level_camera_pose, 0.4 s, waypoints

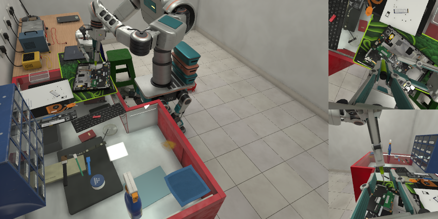R -426 637 1138, 47 14 -87, -83 -27 -49, 42. L -389 606 1099, -19 97 -13, -61 -1 79, 13. Camera 1595, 2 68 73, 100 -3 0
R394659534547514413417473451042 L403651525481597487439499579013

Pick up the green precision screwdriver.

R395663539542518411413481455042 L414658512498600499428499569000
